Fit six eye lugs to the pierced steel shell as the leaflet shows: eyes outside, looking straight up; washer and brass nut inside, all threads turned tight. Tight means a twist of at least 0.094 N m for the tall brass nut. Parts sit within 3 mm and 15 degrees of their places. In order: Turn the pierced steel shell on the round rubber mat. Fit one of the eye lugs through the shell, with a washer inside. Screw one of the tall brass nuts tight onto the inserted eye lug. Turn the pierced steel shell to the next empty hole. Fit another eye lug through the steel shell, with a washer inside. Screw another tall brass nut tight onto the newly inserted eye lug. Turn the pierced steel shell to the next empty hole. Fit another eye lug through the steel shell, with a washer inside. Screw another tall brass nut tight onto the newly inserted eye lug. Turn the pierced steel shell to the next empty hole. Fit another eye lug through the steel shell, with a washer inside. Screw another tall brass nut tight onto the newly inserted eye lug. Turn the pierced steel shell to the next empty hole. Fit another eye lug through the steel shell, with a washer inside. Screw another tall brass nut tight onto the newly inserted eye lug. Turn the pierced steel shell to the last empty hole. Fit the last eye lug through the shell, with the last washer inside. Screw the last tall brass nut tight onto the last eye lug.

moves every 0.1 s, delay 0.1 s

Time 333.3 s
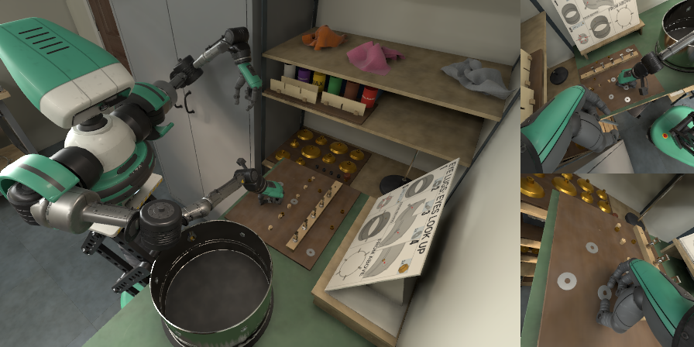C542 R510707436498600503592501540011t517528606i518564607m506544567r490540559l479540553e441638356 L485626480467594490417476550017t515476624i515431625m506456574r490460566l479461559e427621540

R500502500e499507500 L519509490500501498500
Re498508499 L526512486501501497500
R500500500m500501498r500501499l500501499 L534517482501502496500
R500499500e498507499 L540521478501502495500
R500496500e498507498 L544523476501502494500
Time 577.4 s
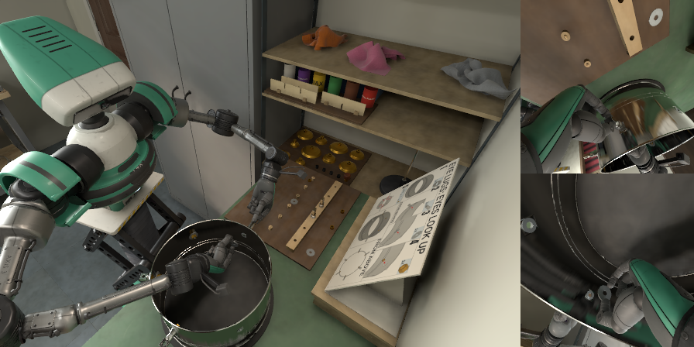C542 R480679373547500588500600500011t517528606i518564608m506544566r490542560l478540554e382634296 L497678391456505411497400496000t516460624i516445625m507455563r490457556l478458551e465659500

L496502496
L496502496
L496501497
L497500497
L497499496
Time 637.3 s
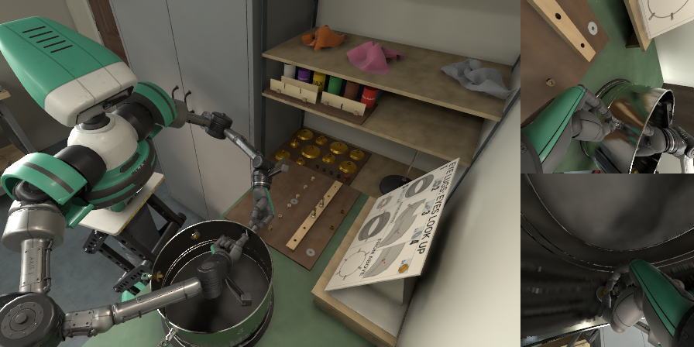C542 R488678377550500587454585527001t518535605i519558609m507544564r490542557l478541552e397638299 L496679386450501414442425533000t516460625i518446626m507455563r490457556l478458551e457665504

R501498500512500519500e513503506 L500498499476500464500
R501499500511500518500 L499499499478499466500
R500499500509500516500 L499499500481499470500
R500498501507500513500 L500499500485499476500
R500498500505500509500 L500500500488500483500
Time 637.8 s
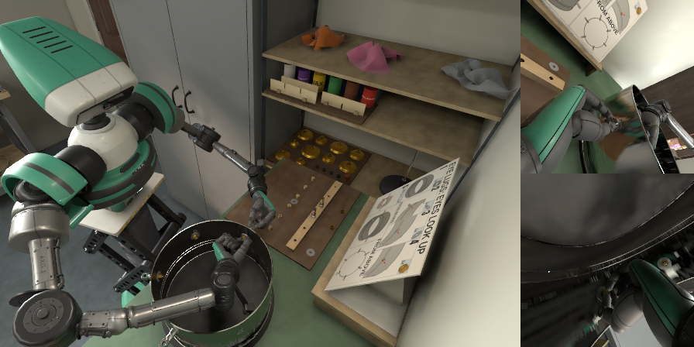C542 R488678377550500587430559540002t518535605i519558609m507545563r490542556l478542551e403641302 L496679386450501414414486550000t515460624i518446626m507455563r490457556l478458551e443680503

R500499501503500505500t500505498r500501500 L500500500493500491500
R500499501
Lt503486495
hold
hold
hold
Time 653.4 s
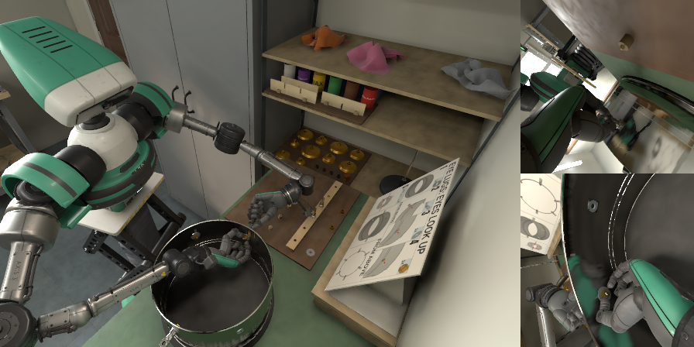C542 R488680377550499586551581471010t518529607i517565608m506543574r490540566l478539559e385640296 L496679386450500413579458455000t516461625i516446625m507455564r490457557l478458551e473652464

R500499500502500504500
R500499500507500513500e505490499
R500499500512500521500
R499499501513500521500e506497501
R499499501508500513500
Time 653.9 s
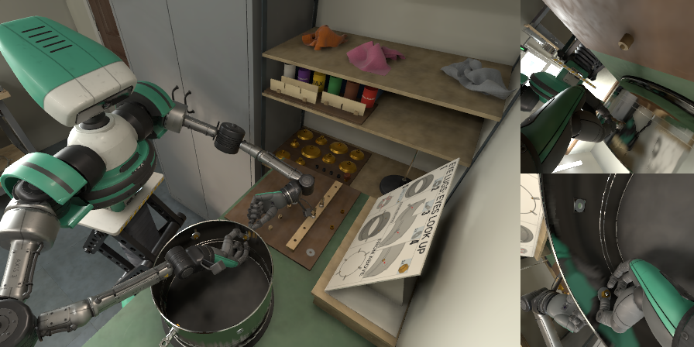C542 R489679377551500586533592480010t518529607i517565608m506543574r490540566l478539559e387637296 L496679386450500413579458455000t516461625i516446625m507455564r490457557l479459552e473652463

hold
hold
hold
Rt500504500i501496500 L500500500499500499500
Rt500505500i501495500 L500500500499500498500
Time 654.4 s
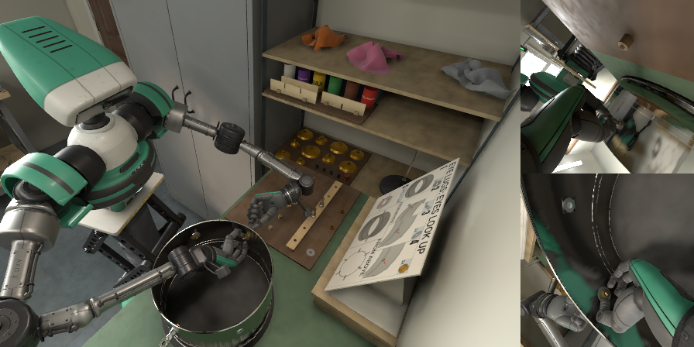C542 R488679377551500586526595485010t518529607i518565608m506543574r490540566l478539559e387638296 L496679386450500413578458455000t516461625i516446625m507455564r490457557l479459552e473652464

R500499500501499501500 L500500500498500497500
Ri500495500 L499499500498500497500
R500500500501500502500i500495500 L499499500499500498500
R500500500501501502500t500497499i500500499 L500499500498500497500
R500499500502500504500t500501498i500498498m500500499r500500499l500500499 L500500500495500492500t500492498m499500501r500501501l500500501e502497511
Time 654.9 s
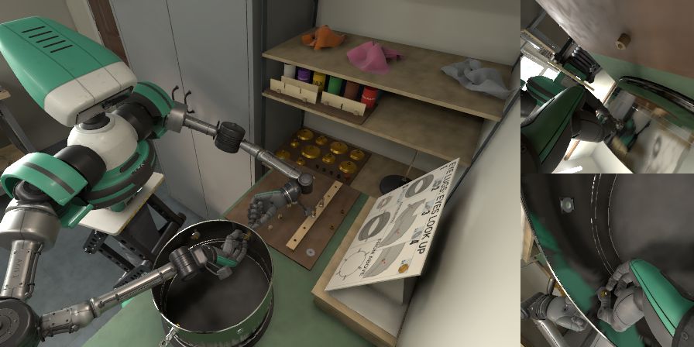C542 R488679377550500586524596486002t518533607i518558608m506543574r490540566l478539559e387638296 L496679386450500413576453456000t516461625i516446625m507455564r490457557l479459552e473652465

R500499500504500506500t501505497i501496497m500500497r500500497l501500497 L499500500492500487500
R500499500506500510500t501508497i501493497 L499500500488500480500
R499499501508500513500t501506498m500500497r500500497l501501497 L500500500484500473500
R499499501510500516500t501507497i502492497m500500497r500500497l500500498 L500500500481500467500
R500498501511500517500m500500497l500500498 L499500500479500464500t500491497i501509497
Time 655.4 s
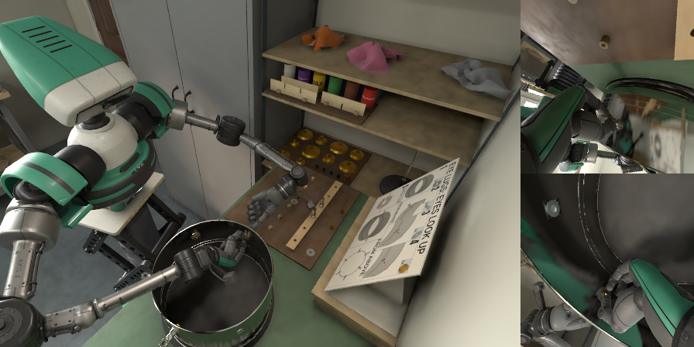C542 R488679377551500586508600496002t518534606i518558607m507544571r490540562l479540556e389638296 L496679386450500413554422469000t516461625i516445626m506455565r490458558l478459553e473652476

R500498501511500518500m500500497r500500497l500500498 L499499500478500463500t501490496i502510496m500500499r500499499l500499499
R501498501511500518500m500500497l500501498 L499499500477500463500t500488496i502511496r500499498
R501498501511499518500i500492496m500500497r500501497l500501498 L499500500477500463500t500487495i502513495m500500498e485507536
R501498501511499518500 L499500500477500463500t500486495i502514495l500500499
R501498501511500518500m500500497r500501498l500501498 L500499500478499463500t501485494i503514494
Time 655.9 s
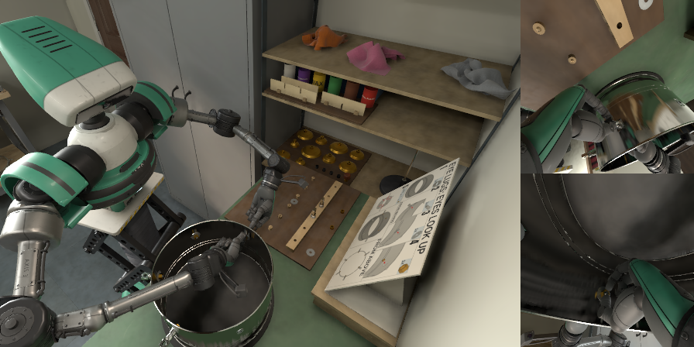C542 R488679377550500586475596515001t518535606i519558608m507544566r490541558l479541553e393640298 L496679386450500414491401505000t516460624i516446625m506455564r490457557l478458552e467656495

R500499501511500518500 L500499499477499463500t501485495
R500499501511500518500 L499499499477500463500
R501498501511500518500t500506498m500501499r499501499e512501505 L499499499477500463500
R501498501511500518500 L499499499477499463500
R501498501510500518500 L499498499477499464500
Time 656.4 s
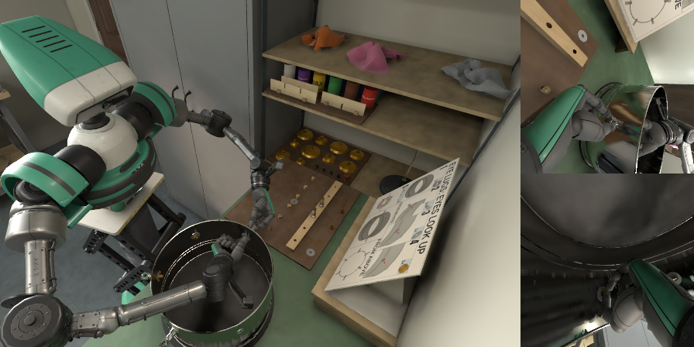C542 R488678377550499586446578532001t518535605i518558608m507544563r490542557l478542551e398642300 L496679386449501414433437539000t516460624i518445625m506455563r490457556l478458551e456664507

R500498502510500517500 L499498499478500466500
R500498502509500515500 L500498499480500470500
R500499502507500512500 L500499500484499477500
R500499502505500508500i502491495r500501499 L500499500488499483500
R500500502503500505500 L500499500493500491500
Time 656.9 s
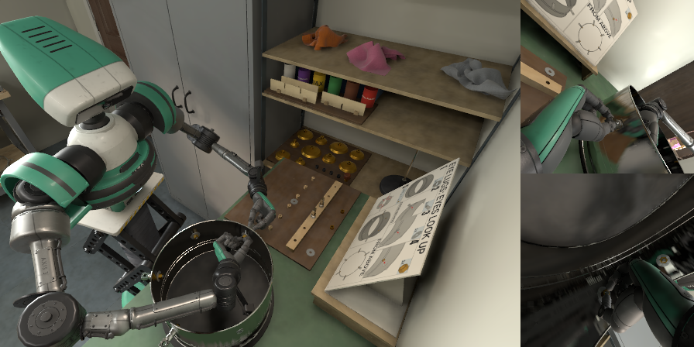C542 R488678377551500586428556542002t518535606i518558608m507545563r490542556l478542551e403644303 L496679386450501413414493550000t516460625i518445625m506455563r490457556l478458551e442681502

R500499502501500502500
hold
L500498500499500500500
R500500502
hold
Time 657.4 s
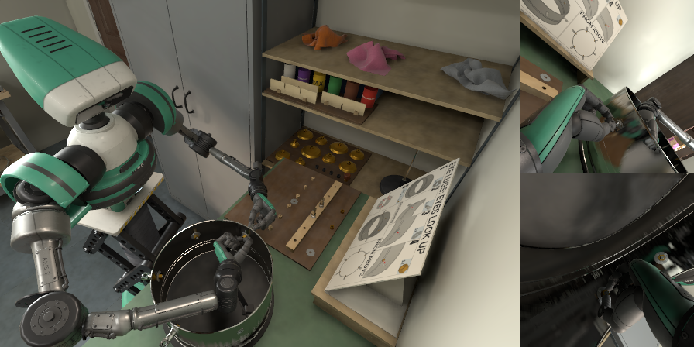C542 R489678377551499586427553543002t518535606i519558608m507545563r490543556l478542551e403644303 L496679385450500413413500550000t516460625i518446625m506455563r490457556l478458551e439685498

hold
R500500502499500499500t500504499i501494496 L499498501501500502500
R499500501498500498500t500501500i500498499 L499498501502500504500
R499500501496500495500t500499500i500501500 L499498500505500508500
R499500501494500491500t500498500i500502500 L499498500508501513500e518480516
R499500501491499486500t500497501i500503500 L499499500513501523500
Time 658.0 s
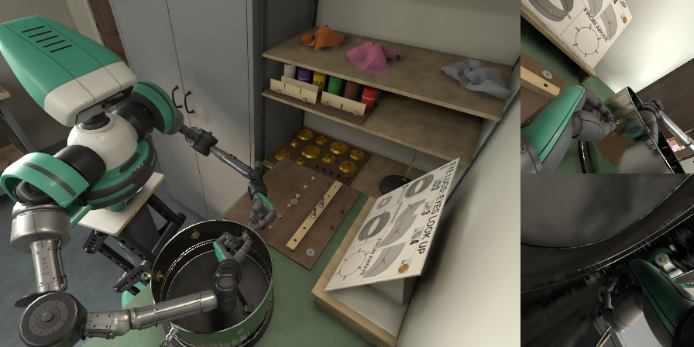C542 R488678377551500586429556542002t518534606i519558608m507545563r490543556l478542551e403644303 L496679386450500413414493550000t515460624i518446625m506455563r490457556l478458551e441683500

R499500501489499481500t500497501i500503500 L498499500518501531500t504486495
R499500500486500477500t500495501i500505500m500499502r500499502l500499501 L498499500523500538500
R499501499485500475500t500498500i499504500m500499506r500498504l501498503 L499500500526500541500
R499501499484500474500m500498507r500499503l501498505e486490492 L499500500527500543500t508487495
R499501500484500474500m500499507r500499506 L500500500528500544500
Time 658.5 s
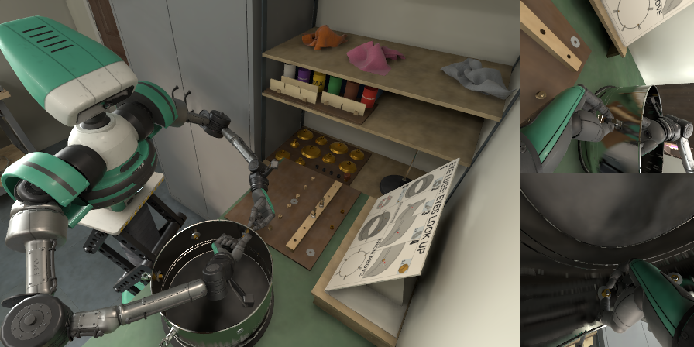C542 R488678377550500587454584527010t518529607i518564608m507544565r490542558l478541552e397642300 L496679386450499413435434538000t513459624i518446625m506455563r490457556l478458551e456664508

R500500500484500474500m500500506 L500500500528501544500
R500500500485500474500r500499504l500500502 L500500500527501544500
R500501500485500473500r500500502 L500500500526500544500
R500502500484501474500r500500502l500500502 L500500500526500544500e519487459
R500502500484501474500r500500502 L500499500526501544500
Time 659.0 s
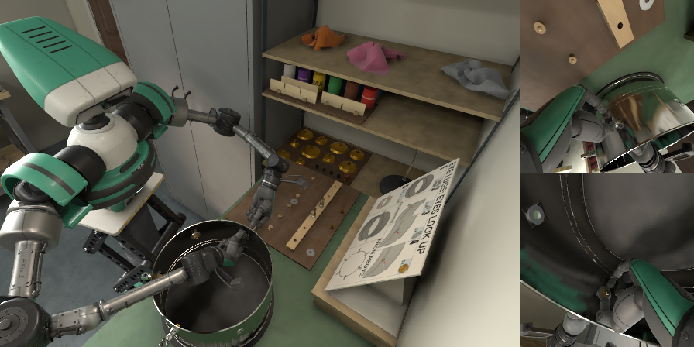C542 R488679377550499587499600501009t518530606i518565608m507543574r490540564l478539557e390639297 L496679386451500413506400497000t515460624i518446625m506455563r490457556l478458551e468655494

R500501500484500474500l500500502 L500499500526501544500
R500501500485500476500 L500500500524501541500
R500500500487500479500 L500500500521500536500
R500500501491500484500 L500500500516500527500
R500500501493500488500 L499500501511500519500
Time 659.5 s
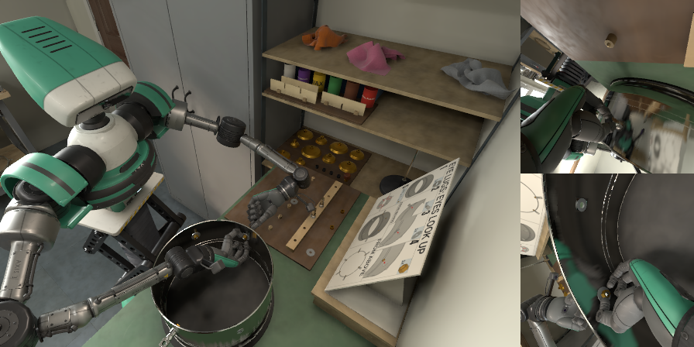C542 R488680377550500587542588476009t518530606i518565608m507543574r490540566l478539559e386639296 L496679386450500413569440460000t516460624i518446625m506455563r490457556l478458551e473651471

L499500501505500510500
Lt505487495i500511496
R500499500 Lt505488496i499509497
L500500501500500500500t503493498i499505499
Lt503491497i500506498
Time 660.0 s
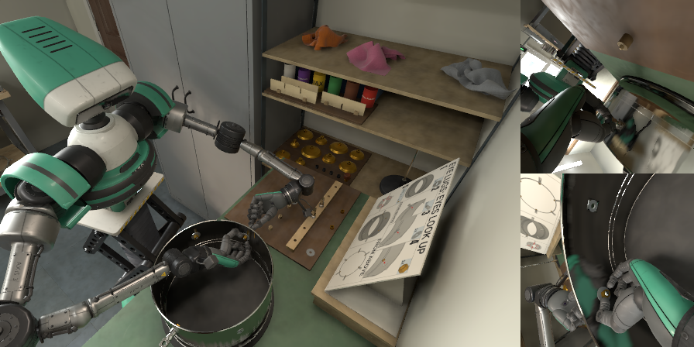C542 R489680378550500587551581471009t518530606i518565608m507543574r490540566l478539559e384641296 L496679386450500413578457455000t516461624i517447625m506455563r490457556l478458551e473651464

Lt503492497i501505498
Lm500500501r500500501l501500501
Lm500500502
R500500501501500501500t499505500i500494500 Lt502491498
R500499501502500503500
R500499501503500505500t500504500i501494500 L500499500499500499500
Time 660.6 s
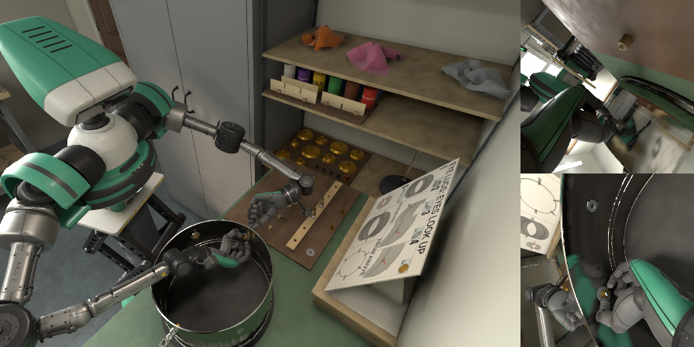C542 R488680378550500587550582471008t518530606i518564608m507543574r490540566l478539559e384641296 L496679386450500413578457455000t516462624i517446625m506455565r490457557l478458552e473651464

R500499501503500505500t500497500i501494500
R500500501502500503500i500497500 L499500500499500499500
Rt500500499i500498498r500500499 L499500500500500499500
R500499501500500501500t501505498i501496496m500500497r500500497l501500498 L499500501498500495500
Rt501508497i501493496 L499499501494500490500
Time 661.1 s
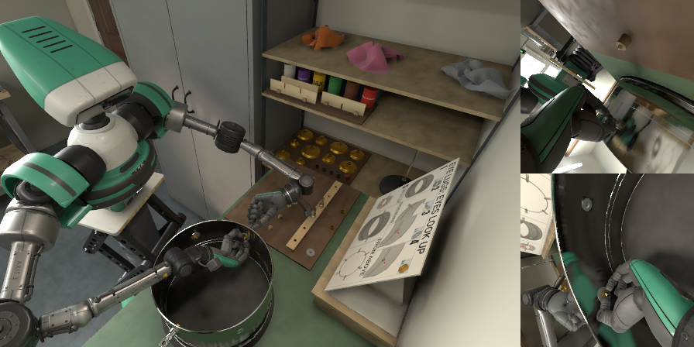C542 R489680378550499586545586474004t517531606i518557608m507543574r490540566l478539559e385640296 L496679386450500413578456455000t516461625i517446625m506455565r490457557l478458552e473651465

R499499500t501506497m500500497r500500497l501501497 L499500500489500482500
R499499500500500500500t501507497i502492496m500500497r500500497 L499500500485500475500e501499532
R499499500501500501500m500500497l501500498 L499500500481500469500t500492497
Rm500500497r500500497l500500498 L500500500478500464500t499492497
R500499500501500501500t500506497m500500497l500500498 L500500500478500463500t498491497i501507498
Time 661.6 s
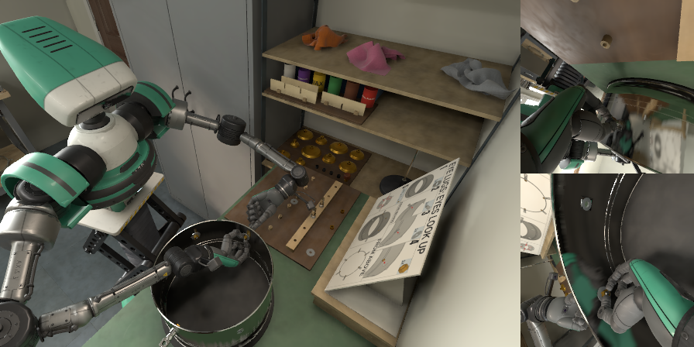C542 R488680378550500586544586475001t518534606i519558608m507543569r490540561l479540556e386639296 L496679386450500413556423468000t518461625i516446625m506455565r490457557l478458552e473652478

L500500500480500465500t498490497i501508498
R500499500501500501500m500500497r500501497l500501498 L500499500483500471500t499488496i502510497m500500499r500500499
L499499500487500478500t500487496i502511496m500500498l500500499
L499499500491499486500t499488496i501509496
Rt501506497i500491495m500501499r500501499l500501498 Lt499492498i501506498
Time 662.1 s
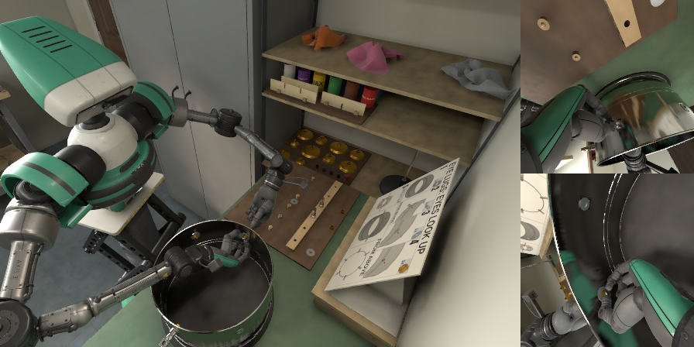C542 R488680378550499586542587476001t517534606i520558608m507543565r490541558l478541553e386639296 L496679386450500414504400498000t517461625i517446626m506455564r490457557l478458552e468655494

L500500500499500499500m500500501
Lt498493497r499500501l500500501
Rm500501499r499501499
R500500501501500502500t502511494i503486492m500501500r499501500l500500501
R500500501503500505500t503518489i505480486 Lm500500501
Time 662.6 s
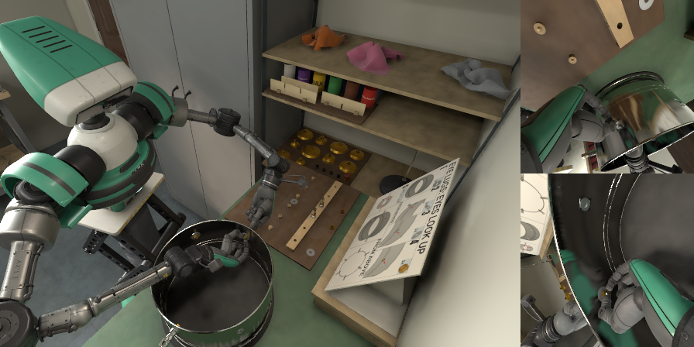C542 R489680378550499586542587476002t517534606i518558608m507544563r490542556l478542551e386639296 L496679386450500413498400501000t517461625i516445626m506455564r490457557l478458552e467656496

R500500501505500510500t503520488i505479485 Lt498492498
R500499501507500513500t503521487i505478484r500501499l501500500
R500499500510500517500m500500499l501500499
R500499501512500519500
R500498501512500520500
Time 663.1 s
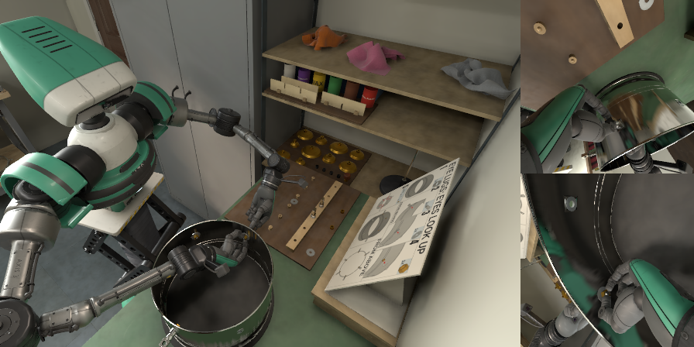C542 R488680378551500586525596485002t517534606i519557609m507545563r490543556l478542551e388637296 L496679386450500413498400501000t517461625i516446626m506455565r489457557l478458552e467655496

R500498501512500520500
R500498501513500521500e511500503
R501498501513500521500
R501497501513499520500
R501497501513500520500 Lt497492497
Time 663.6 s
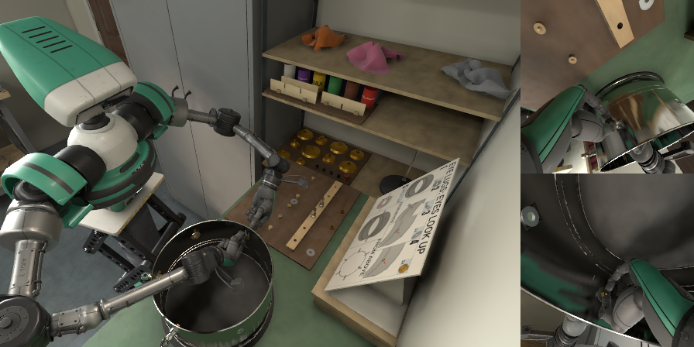C542 R488679378551500586488599507002t517534606i519557609m507545563r490543556l478542551e392638297 L496679386450500413498400501000t517461625i516446626m506455565r489457557l478458552e467656496

R501497501512500520500
R501497501512500520500
R501497501513500521500 Li501508497
R501497501513500521500 Lt497490497i501509497m500500499
R501497501512500520500 Lt497489496i502511496r500500499l501500499
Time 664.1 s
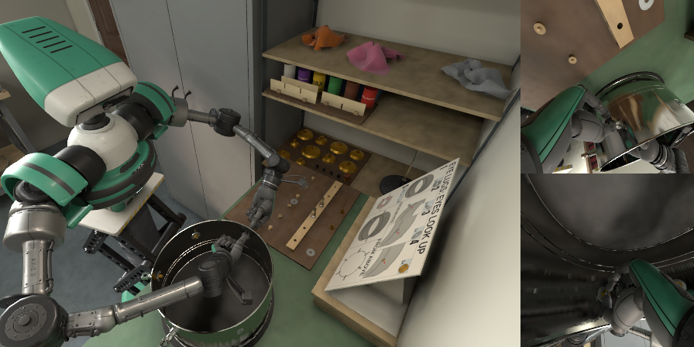C542 R488679378550500586454584527002t516534606i519557609m507545563r490543556l478542551e398641300 L496679386450500413498400501000t516461625i516446626m506455565r489457557l478458552e467656496

R501497501512500520500 L499499500t497487495i502512495m500500498
R501497501512500520500 Lt498486495i503513495
R501497501512500519500e510502506 Lt498485494i503514494
R501497501510500516500 Lr500499499
R501498501507500512500
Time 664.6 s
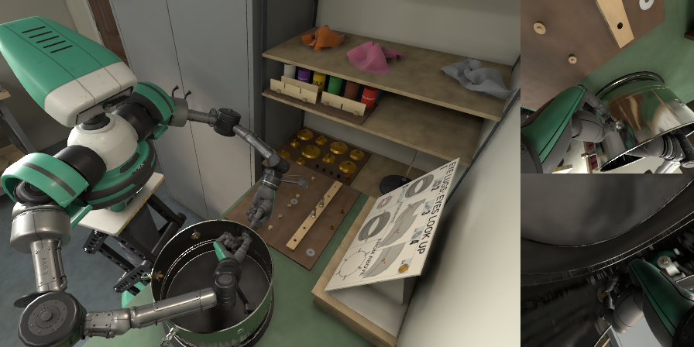C542 R489678378550500587428556542002t515534607i519558609m507545563r490543556l478542551e403644303 L496679386450500413498400501000t517461625i518446625m506455563r490457557l478458551e467656496

R501499501504500507500
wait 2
Rt504517491i504482488 Lt497489496i501511496
Rt501506497i501493496 Lt499496499i500504499
Rt500499500i500501500 Lt500501500i500499500
Rt500498500 Lt500501500i500499500
